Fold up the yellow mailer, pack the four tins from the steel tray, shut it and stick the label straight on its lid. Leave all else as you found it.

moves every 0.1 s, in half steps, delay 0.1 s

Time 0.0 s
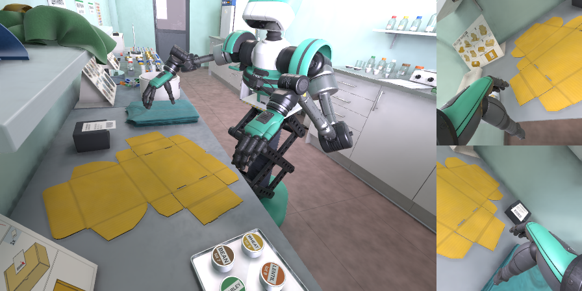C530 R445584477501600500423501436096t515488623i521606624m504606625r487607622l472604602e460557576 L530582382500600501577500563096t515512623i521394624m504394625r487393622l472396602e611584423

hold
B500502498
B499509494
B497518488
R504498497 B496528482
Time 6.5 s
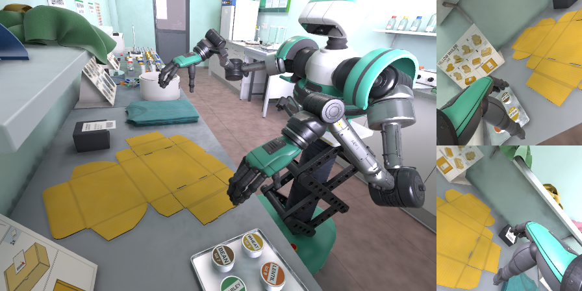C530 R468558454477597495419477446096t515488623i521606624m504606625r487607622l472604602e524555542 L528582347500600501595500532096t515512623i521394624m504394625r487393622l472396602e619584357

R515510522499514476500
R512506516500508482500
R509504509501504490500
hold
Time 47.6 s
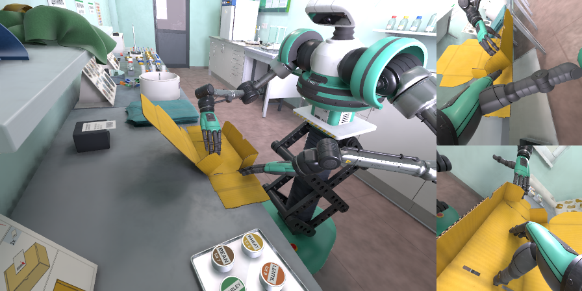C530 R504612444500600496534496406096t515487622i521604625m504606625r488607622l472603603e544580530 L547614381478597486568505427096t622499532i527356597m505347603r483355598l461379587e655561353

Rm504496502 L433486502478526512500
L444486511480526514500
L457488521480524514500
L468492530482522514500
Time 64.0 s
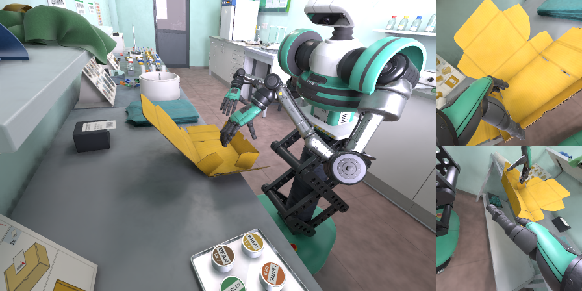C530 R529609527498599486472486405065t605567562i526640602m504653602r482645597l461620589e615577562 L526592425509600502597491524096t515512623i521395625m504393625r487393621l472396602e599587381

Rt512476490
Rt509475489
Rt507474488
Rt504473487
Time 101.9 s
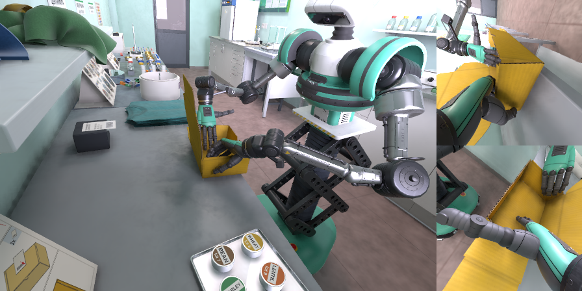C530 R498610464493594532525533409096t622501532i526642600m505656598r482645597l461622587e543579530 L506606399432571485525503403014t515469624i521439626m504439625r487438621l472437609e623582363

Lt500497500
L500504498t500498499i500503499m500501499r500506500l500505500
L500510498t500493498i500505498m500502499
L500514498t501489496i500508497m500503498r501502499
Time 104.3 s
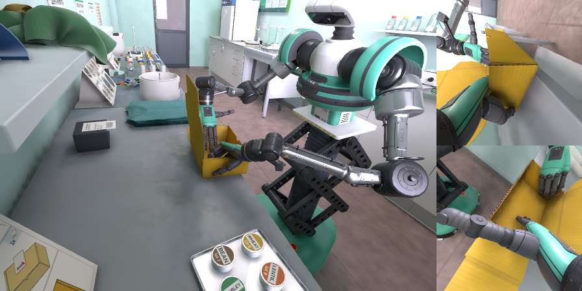C530 R498610464492594532524533409096t622501532i526642600m503657597r482645597l461622587e543579530 L507610399433572485525504403006t512465623i521444625m504443624r487443622l472444610e623582364

L500522496t500499499i500501500m500501500r500501500l500501500
R498502500 L500516496t500501500i500499500m500499500r500499500l500499500
R498476500 L502512498t500501500i500499500m500498500r500498500l500498500
R498450498e474476499 L502508498t500502500i500498500m500497500r500497500l500498500
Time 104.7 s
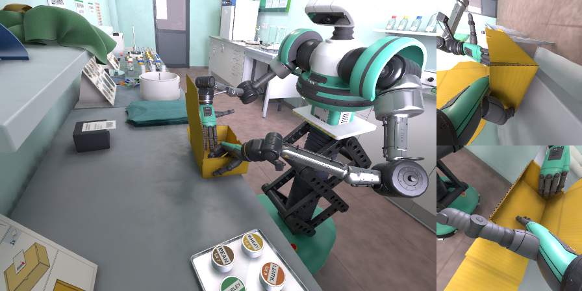C530 R498610464493594533524534409096t622501532i526642600m504657597r482645597l461622587e543579530 L507610399433573485525504403008t512466623i521443625m504443625r487443622l472443610e623582363

R498440496e467464506 L502506498t500503500i500497500m500497500r500497500l501497500
R500450500e470464513 L500498498t501507500i500491500m500492500r500491500l501492500
R500472500e480474512 L500468500t502512500i500486500m500487500r501490500l500485500
R500490502498500498500e493486511 L500440502t502517501i500483501m500483501r501486500l500482500
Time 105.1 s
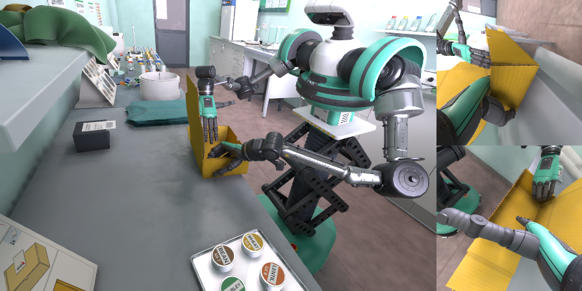C530 R498599464492593535525536410096t622501532i526642600m504653602r482645597l461622587e538574531 L507609399433573485525503403020t512472623i521436625m504436625r487436622l472436610e624582363

R502500504492502497500e504498517 L500426504t502518501i500482501m500482501r500484500l500481500
R503498508484504496500 L499438508500500498500t501519500i500482500m500483500r500480500l500482499
R502498514477506493500 L501462510501500490500t501515500i500485500m500485500r500482500l501486497
R502498516471506492500 L501478510504500484500t501508500i500491499
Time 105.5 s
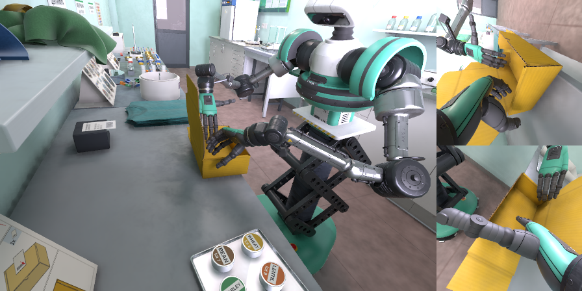C530 R498598464495596528524529407096t622501532i526642600m504653602r482645597l461622587e538573534 L507596400433573485525503403066t514494624i521413626m504413625r488414622l472411609e621580361

R504500519471506492500 L503488510507500475500l500496499
R506502519471508492500 L505490513508500469500
R506500521469508492500 L505490513508500465500
R505502525468510494500 L507492513509500463500
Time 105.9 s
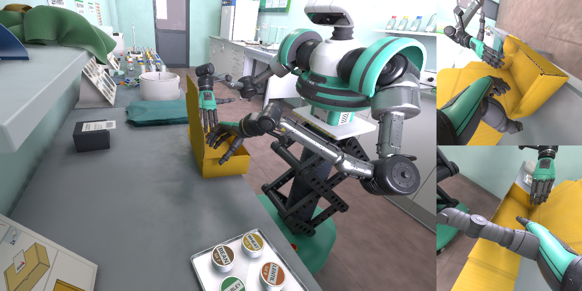C530 R499598467501600508520507402096t622501532i526642600m504653602r482645597l461622587e544576542 L508594403447584488525503403078t515499624i521407625m504407625r488406622l472406608e614578361

R508502531470512494500 L506492515509498463500
R509502543474516495500 L506494515509498463500
R508504565478518497500 L504494517509500463500
R508508584482520500500 L504494517509500463500
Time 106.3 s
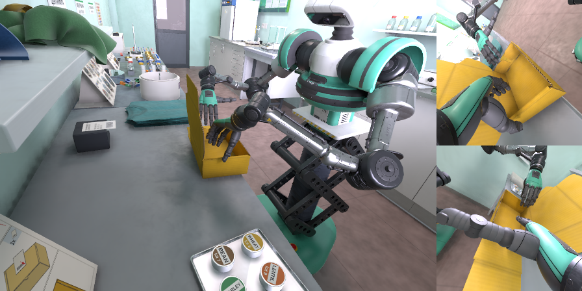C530 R501598474504599487510486401096t622501532i526642600m504653602r482645597l461622587e554579550 L510593406471596493527501404078t515499624i521407625m504406625r488406622l472407608e603575362

R509510592486522498500 L504496521509500463500
R511512592490522499500 L501498526508498465500
R518516587494524499500e583502532 L496502536505500476500
R527520580498526498500 L491510543503500488500
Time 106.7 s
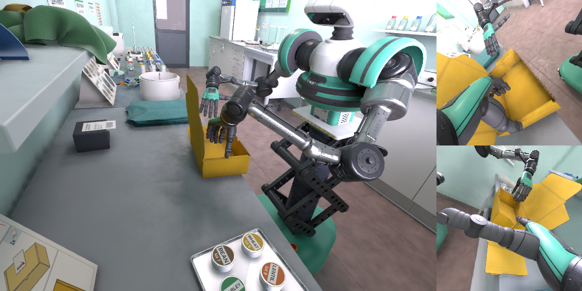C530 R503600492501597476495476403096t622501532i526642600m504653602r482645597l461622587e570578562 L512592410496600499527500404078t515499624i521407625m504406625r488406622l472407608e593573365

R538526571500528498500 L488524549
R549530564502526498500 L487536545
R554534557502526498500 L492544531500500500500
R557536549504524497500 L496546514
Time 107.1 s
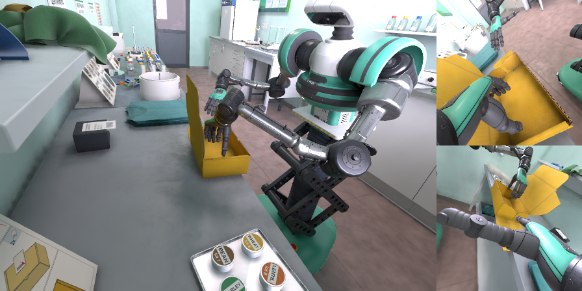C530 R510605506497597476476476406096t622501532i526642600m504653602r482645597l461622587e590579565 L509598420499600500527500404078t515499624i521407625m504406625r488406622l472407608e588574371

R557538541504524497500 L500554504
R558538535506522497500 L500558500
R557538529506520499500 L500558500
R550532522506518499500 L500548502
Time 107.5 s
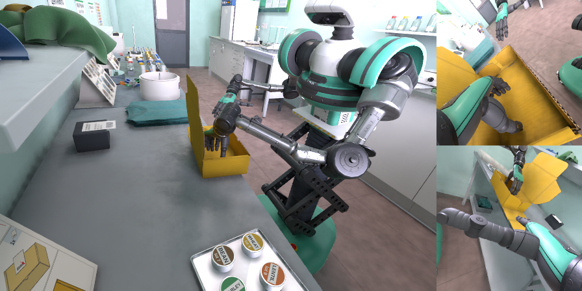C530 R522613515495598479460479411096t622501532i526642600m504653602r482645597l461622587e610578563 L509609421499600500527500404078t515499624i521407625m504406625r488406622l472407608e590577373

R531520514 L500528500
hold
hold
R496500498
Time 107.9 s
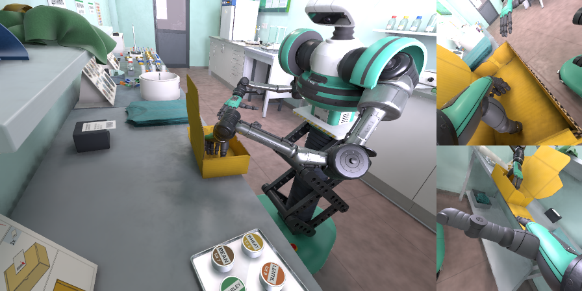C530 R527616518494598481455481413096t622501532i526642600m504653602r482645597l461622587e620577559 L509612421498600500527501404077t515500624i521407625m504407625r488406622l472407608e591578373

hold
Lm500498501
R500498498
hold
hold
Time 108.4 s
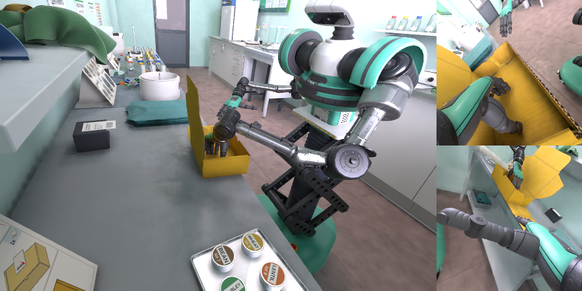C530 R527616517494598482455481413096t622501532i526642600m504653602r482645597l461622587e620577559 L509612421498600500527501404077t515500624i521407625m504407625r488406622l472407608e591578373

R498500498 L502516498
L502520498m500497501
L502526498
L502528498
Lm499496502
hold
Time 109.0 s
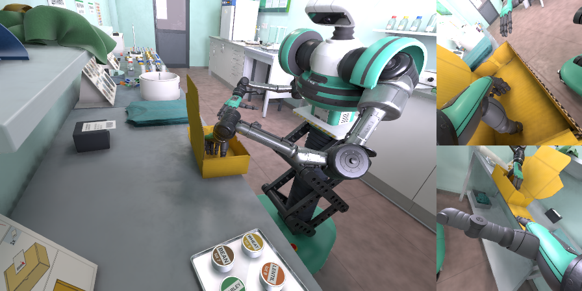C530 R528616517494598481455481413096t622501532i526642600m504653602r482645597l461622587e620577559 L509612421498600500527501404078t515500624i521407625m504408625r488406622l472407608e591578374

hold
hold
R497508490506502501500 Lt500498501m499494502
R498518480510504501500
R501536478508506503500
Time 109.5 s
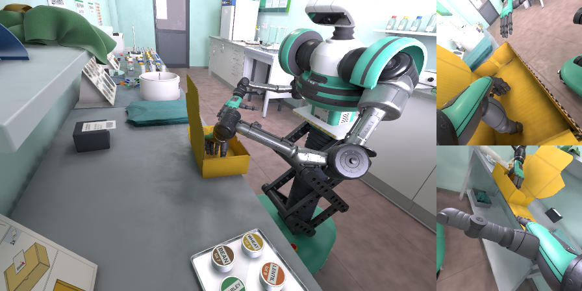C530 R528617516493598484454483413096t622501532i526642600m504653602r482645597l461622587e620577559 L509612421497600500527501404078t515501624i521407625m504409625r488406622l472407608e591578374

R500550484502510502500 Lm500493502
R499550490498510502500 Lt500498500
R499540494498508500500 Lm500492502
R496524498
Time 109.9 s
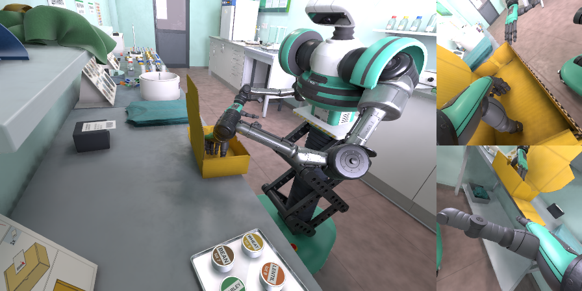C530 R528626513491599485449483416096t622501532i526642600m504653602r482645597l461622587e623578556 L509612421497600501527501404078t515500625i521407625m504408625r488406622l472407608e591578374

R492510497500502500500 Lm499492501
R475502493
R457500489 Lt499498500m499492501
R455500489
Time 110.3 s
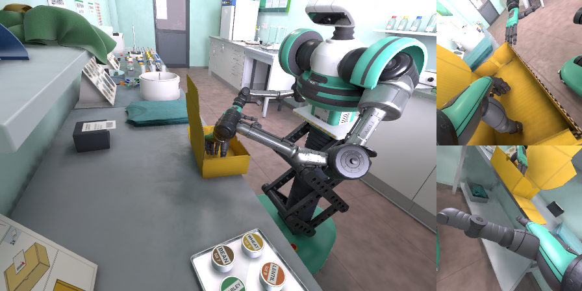C530 R525628512491599486448483416096t622501532i526642600m504653602r482645597l461622587e622579555 L509612421497600501527501404077t515500624i521407625m504408625r488406622l472407608e591578373

R467500490 Lt500498500m499492501
R483496494 Lm499491501
R490486497
R490464499500498500500
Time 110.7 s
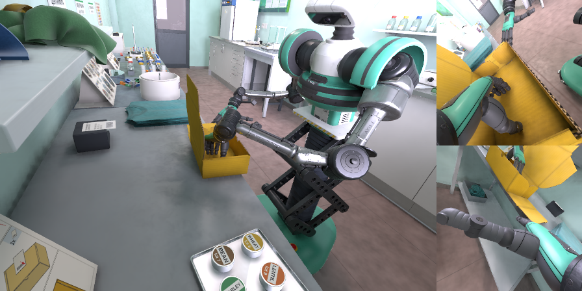C530 R520627511491599486448483416096t622501532i526642600m504653602r482644597l461622587e615582556 L509612421497600501527501404077t515500624i521407625m504407625r488406622l472407608e591578373

R482444498500492500500 Lm499491501
R468434494500480500500e445500526
R457436491500470500500
R449440486500468500500 Lm499491501
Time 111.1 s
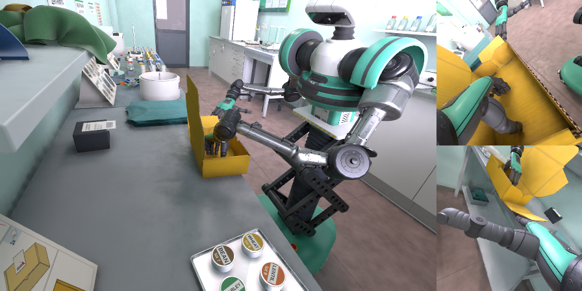C530 R516616510492599485456483412096t622501532i526642600m504653603r482644597l461622587e610581559 L509612421497600501527501404077t515499624i521407625m504407625r488406622l472407608e591578373

R450446478498470498500
R451454470498468500500 Lm499490501
R451462468496466500500 Lt500498501
R453472468492466501500
